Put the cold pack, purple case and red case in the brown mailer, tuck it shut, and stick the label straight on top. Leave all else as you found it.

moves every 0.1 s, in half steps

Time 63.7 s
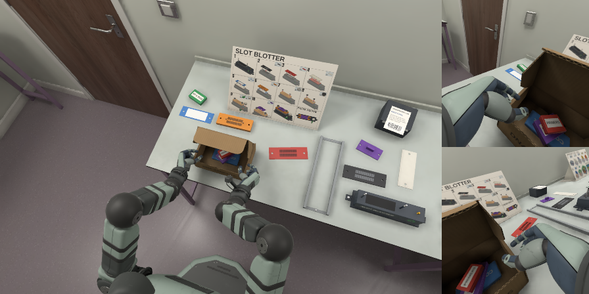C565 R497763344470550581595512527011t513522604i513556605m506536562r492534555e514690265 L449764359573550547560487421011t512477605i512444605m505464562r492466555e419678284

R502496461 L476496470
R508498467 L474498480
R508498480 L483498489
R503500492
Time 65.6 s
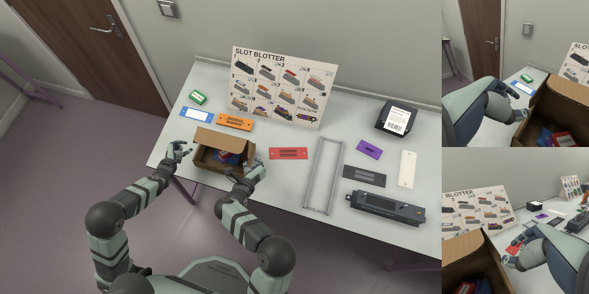C565 R503748343480560577597500525014t513521604i513559605m506536562r492534555e514682256 L440751364566558547560498420015t512480605i512441605m505464562r492466555e410671277

L495476516501502506500
L497492504
hold
hold
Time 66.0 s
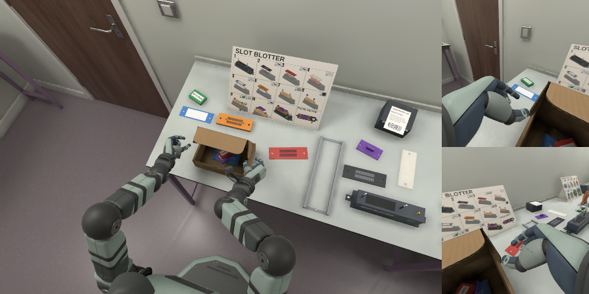C565 R504748343480560577597500524015t513520604i513559605m506536562r492534555e514682256 L439748366565560547559500419015t512480605i512441605m505464562r492466555e409670276

R495508512502504499500 L511510503502496499500
R490516525503508501500 L523520511502492499500
R490520530503508501500 L526524516502494499500
R495518525t500502500i500499500 L521520514502496499500t500497500i500502500
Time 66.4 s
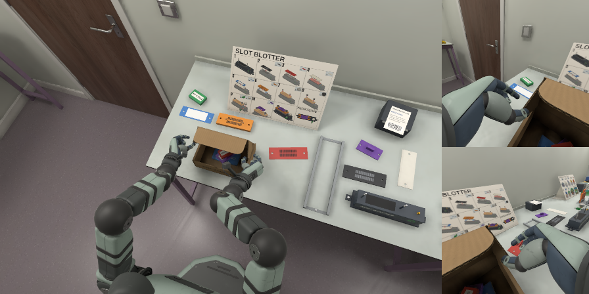C565 R502752349484559579598500520015t513520604i513559605m506536562r492534555e509685261 L443752369563559550562500422015t512480605i512441605m505464562r492466555e415673279

R494516519 L517516511t500496500
R494512514t500507499i500494499m499500499 L517512507500500500500t501492499i501507499m500500499r500500499
R497506508t500502500i500498500m499500500 L510506502t500499500i500502500m499500500r500500501
Rt500504499i500496499 Lm499500500
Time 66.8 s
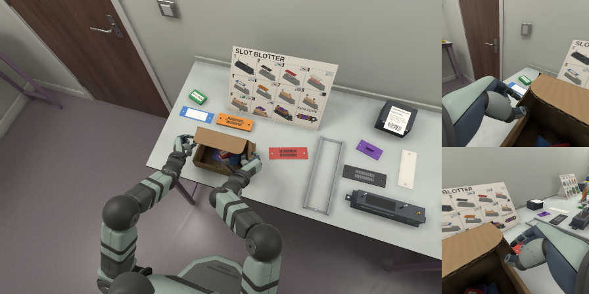C565 R501754352484559579598500520009t513524604i513555605m505536562r492534555e507688265 L446755371563559550563500422008t513475604i513446605m505464562r492466555e418676282

Rt500499500i500501500 L501500497m500500501r500500501
Rt500502500i500498500 Lt500499500i500501500
Rt500506499i500494499m500500498r500500499 Lt500495500i500505500
Rt500501501i500499501m500500501r500500501
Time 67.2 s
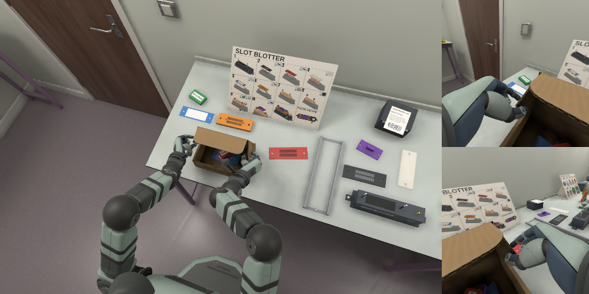C565 R501754352484559579598500520006t513526604i513554605m505536562r492534555e507688265 L446755371563559550563500422008t513475605i513446605m505464563r492466556e418676282

Rt500503501i500497501 L499498498t500495500i500505500
Rt500502501i500498501r500500501 Lt500495500i501505500
Rt500504500i500495500m500501500 Lt500495500i501505500
Rt500506500i501493500 Lt500500499i501505500
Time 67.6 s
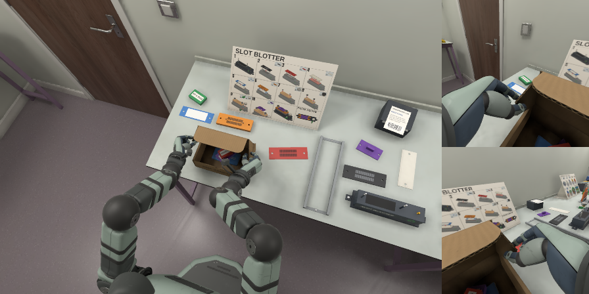C565 R501754352484559579598500520001t513530605i513550606m505536562r492534556e507688265 L446755371563559551563500422000t513469605i514452606m505464563r492466556e418676282

Rt500505500i500499500 Lt500498499i500502499
Rt500505500 Lt501495498i501506498m500500498r500500498
Rt500502499i501494498 Lt501490497i501509496m500500497
Rt500506497i501488497m500500499r500500499 L501498497t500493498i501507497r500500497
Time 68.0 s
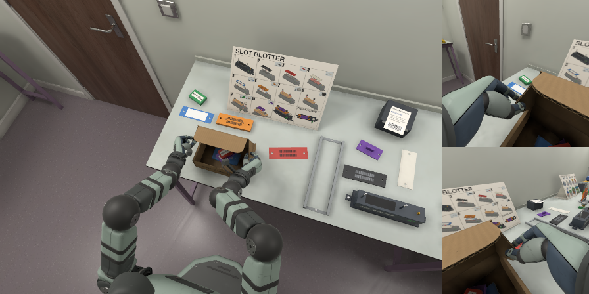C565 R501754352484559579598500520000t513534605i514549606m505537562r492534556e508688265 L446755371563559550563500422000t513467604i514454605m505463561r492466554e418676282

R496496502503502501500t501511495i503483494m500500497r500500497 L506494499501498497500m500500497
R492492506504504500500t501513495i503483494 L511490499503496496500t500494498m500500497r500500498
R488492508503504501500t501514495i503485494m500500497 L512490501502496499500i501507497r500500498
R488492506503504501500m500500497r500500498 L513492498502496499500i501508497m500500497r500500498
